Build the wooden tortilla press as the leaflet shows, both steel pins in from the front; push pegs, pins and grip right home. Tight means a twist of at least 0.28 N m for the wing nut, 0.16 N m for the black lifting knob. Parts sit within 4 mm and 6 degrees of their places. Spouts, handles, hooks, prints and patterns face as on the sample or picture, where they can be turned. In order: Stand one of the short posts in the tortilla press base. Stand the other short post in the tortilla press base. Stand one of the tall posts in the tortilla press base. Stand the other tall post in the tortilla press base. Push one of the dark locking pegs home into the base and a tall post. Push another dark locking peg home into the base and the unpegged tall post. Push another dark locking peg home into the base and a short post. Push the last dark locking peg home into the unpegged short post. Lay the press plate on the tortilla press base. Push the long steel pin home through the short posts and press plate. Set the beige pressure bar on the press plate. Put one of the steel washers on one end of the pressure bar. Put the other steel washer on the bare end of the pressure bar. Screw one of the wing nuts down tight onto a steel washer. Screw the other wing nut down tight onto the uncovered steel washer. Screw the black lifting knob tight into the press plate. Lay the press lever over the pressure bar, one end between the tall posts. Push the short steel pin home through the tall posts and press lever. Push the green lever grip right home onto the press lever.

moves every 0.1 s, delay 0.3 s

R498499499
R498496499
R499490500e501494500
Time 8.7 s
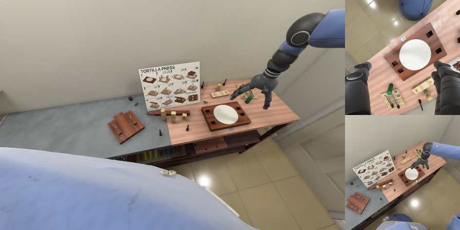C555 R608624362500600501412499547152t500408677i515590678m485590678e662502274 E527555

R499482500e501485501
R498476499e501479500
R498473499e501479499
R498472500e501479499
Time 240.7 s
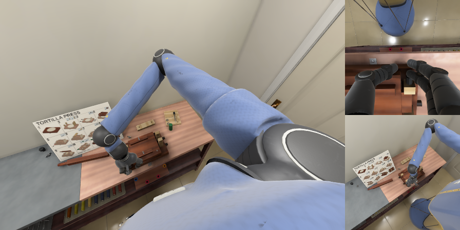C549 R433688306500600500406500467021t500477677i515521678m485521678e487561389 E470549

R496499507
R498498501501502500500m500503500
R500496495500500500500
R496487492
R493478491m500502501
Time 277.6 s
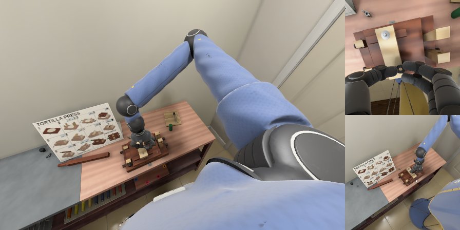C549 R451671331498600502599501516009t500478659i515510660m485508660e525545399 E470549

hold
hold
hold
R499499498
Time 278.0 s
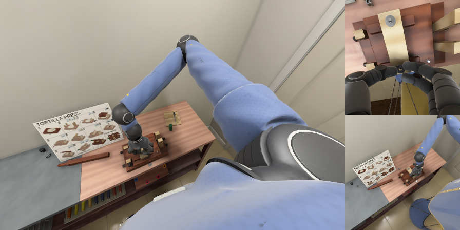C549 R449675325498600502599501516009t500478659i515510660m485508660e516550398 E470549

R499500498500500499500
R499501498
R500501498
R500502498e503500502
R500502499
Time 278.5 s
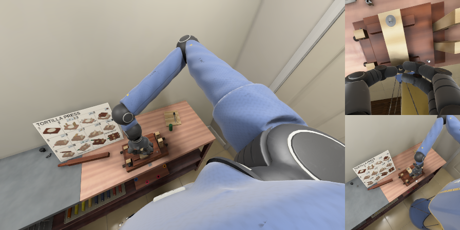C549 R449676325499600502599501516009t500478659i515510660m485508660e516550398 E470549

R500501499
R500502498
R499503498
R499504499
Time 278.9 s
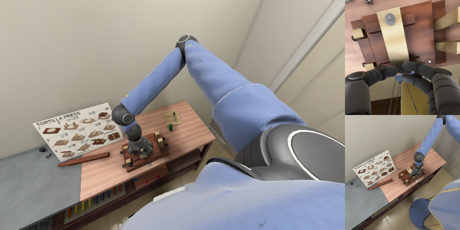C549 R449677325499600501599501516009t500478659i515510660m485508660e515550397 E470549

R499504499
R499503499
R499503499
R500502499
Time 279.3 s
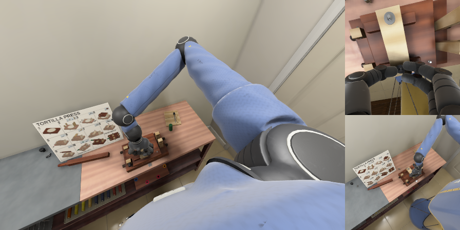C549 R449678325499600501599501516009t500478659i515510660m485508660e515552397 E470549

hold
hold
Rt500502500i500498499m500498499
Rt500499500i500499500m500499500
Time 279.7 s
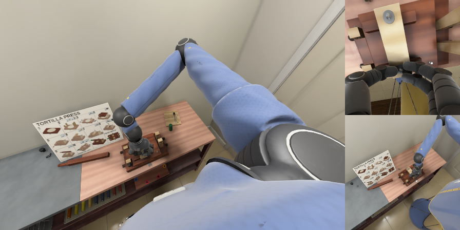C549 R449680325499600501599501516009t500478659i515510660m485508660e515553397 E470549

Rt500498500i500502500m500502500
Rt500497500i500503500m500503500
Rt500496500i500505500m500505500
Rt500492501i500511500m500513500
Rt500489501i500513500m500518500
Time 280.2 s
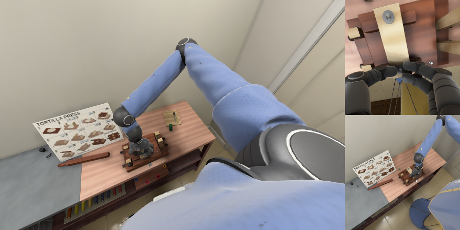C549 R449680325499600501599501516010t500477659i515511660m485509660e515553397 E470549

Rt500490502
Rm500506500
hold
Rt500497501m500499500
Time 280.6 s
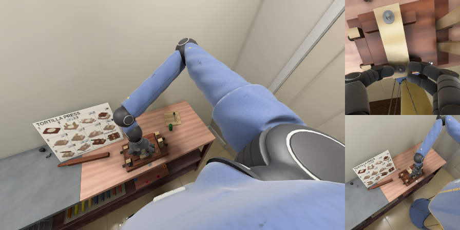C549 R449680325499600501599501516031t500469659i515522660m485523660e515553397 E470549

Rt500499500m500499500
hold
Rt500501500
Rt500502500
Rt500503500
hold
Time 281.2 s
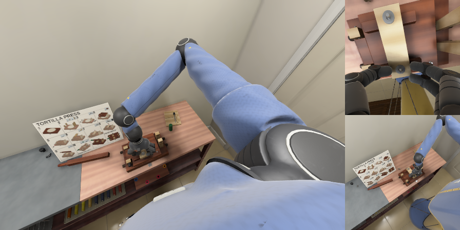C549 R449680325499600501599501516038t500465659i515526660m485526660e515553397 E470549

Rt500506500
Rt500508498i500495498m500495499
Rt500513495i500490496m500490496
R499495498t500512494i500490495m500489495
R499488499t500497502i500504502m500504502
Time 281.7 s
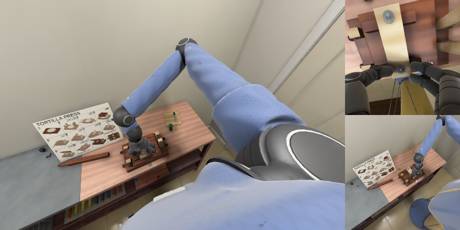C549 R449680325499600501599501516034t500469659i515526660m485526660e515553397 E470549

R499484499i500508503m500508503
R500484498m500508503
R500488499
R499494499
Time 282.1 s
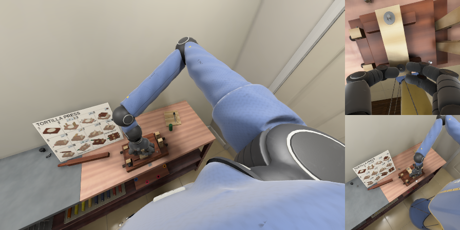C549 R449678325499600501599501516015t500480655i515518657m485518657e515551397 E470549

hold
hold
hold
R493496506500495499500t500503499i500499500m500499500
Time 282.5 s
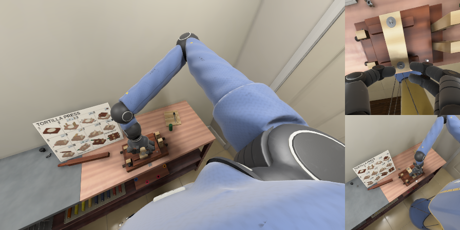C549 R449673325499600501599501516030t500473659i515525660m485525660e516548398 E470549

R484493515500490499500t500506498i500497499m500497499
R475490524499485500500t500503500i500499500m500499500e504486500
R469489530499481500500t500504499i500497499m500497499
R466491534500479500500t500507497i500495498m500495498
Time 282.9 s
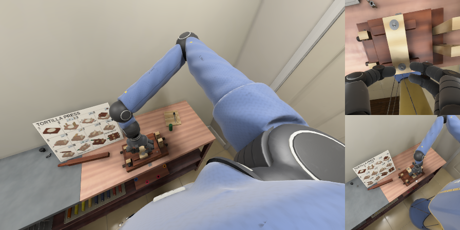C549 R447673326500600501598500519029t500474658i515525660m485525660e515547397 E470549

R466495535500478500500i500494498m500494498
R465501535500478500500t500496502i500501501m500501501
R467509533500478500500e488501497
R470520530500480500500i500504502e484508496
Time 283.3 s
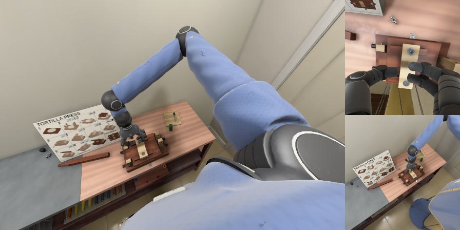C549 R433669342500600500587500549017t500481656i515520658m485521658e515542397 E470549

R474529526500483501500m500502501e486515497
R477536522500485501500e485521497
R481539519501487501500e484524496
R485539515501489501500
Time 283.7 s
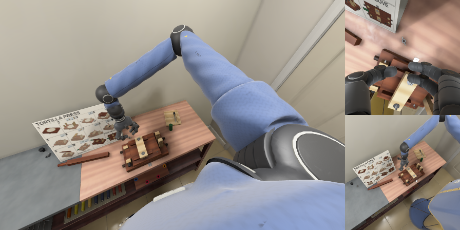C549 R419674357501600499568500574024t500476658i515522660m485522659e509541395 E470549

R487534512501491501500
R491527508501494501500
R495519503501497501500
R499510500
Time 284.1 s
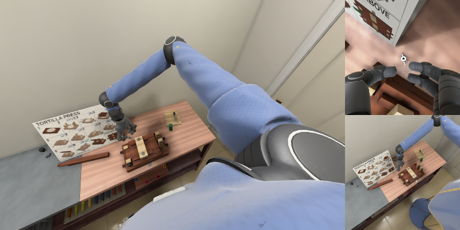C549 R411692366501600499552500585024t500476659i515523660m485523660e501550393 E470549

hold
R500498499500500500500
hold
R499499499
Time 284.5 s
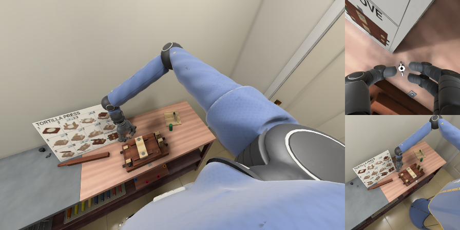C549 R409699368500600500548500588024t500476659i515523660m485523660e498556392 E470549

R499500498
R499503496
R499507494501501501500
R499509495
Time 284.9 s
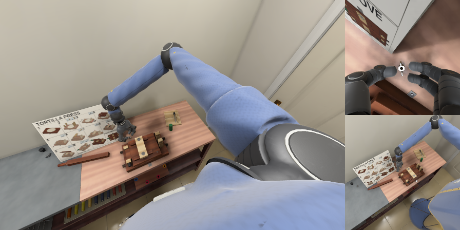C549 R409699368501600499548500588024t500476659i515523660m485523660e498556392 E470549

R500509497
hold
hold
hold
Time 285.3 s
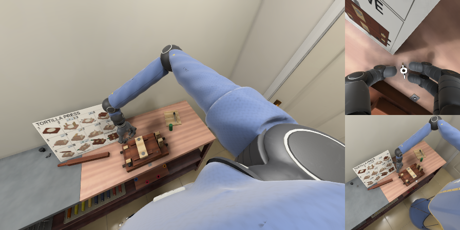C549 R409703367500600500549500587024t500476659i515523660m485523660e497558392 E470549

Rt500506500i500495500m500495500
hold
Ri500495500m500495500
Rt500503500i500495500m500495500
Rt500502500i500495500m500495500
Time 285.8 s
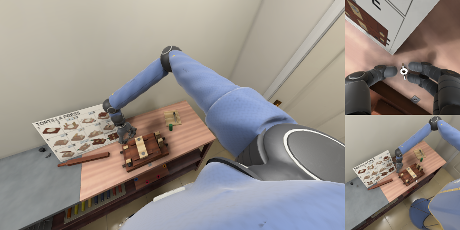C549 R409703367500600500549500587019t500479658i515521660m485521660e497559392 E470549

Rt500503500i500495500m500495500
Rt500503500i500495500m500495500
Rt500499500i500495500m500495500
R500500499t500500499i500500499m500499499
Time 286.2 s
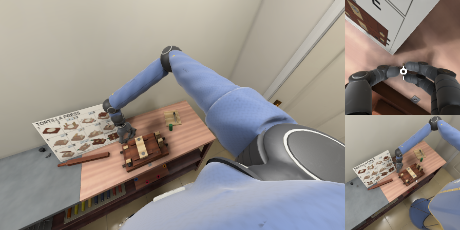C549 R409703367500600500549500587009t500483658i515515660m485515660e497559392 E470549

Rt500503497i500499498m500499498
Rt500504498
Ri500498499m500498499
hold
Rt500503499
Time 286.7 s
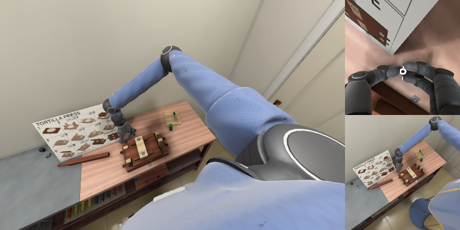C549 R409704367500600500549500587007t500483658i515513660m485512660e497559392 E470549

hold
R500493498500501500500
R500483498500502500500
R503473497501506500500
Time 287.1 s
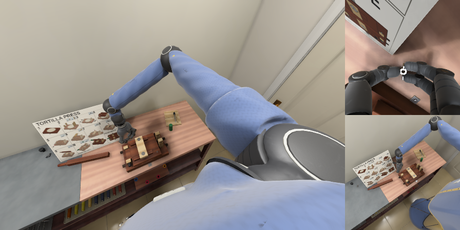C549 R409704367500600500549500587006t500484658i515513659m485513659e497559392 E470549

R508465495501513500500
R511459492500520500500e516480506
R513455490499525500500
R515459490500528499500
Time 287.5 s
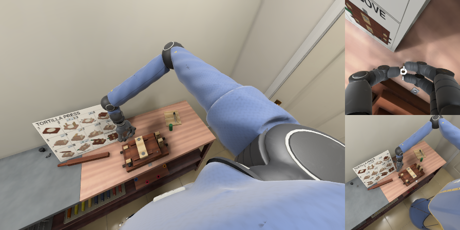C549 R410695366499600501555500583006t500484658i515513659m485513660e499555393 E470549

R516467489500529499500
R517476488499530499500
R517486488499531499500
R518494488500531499500
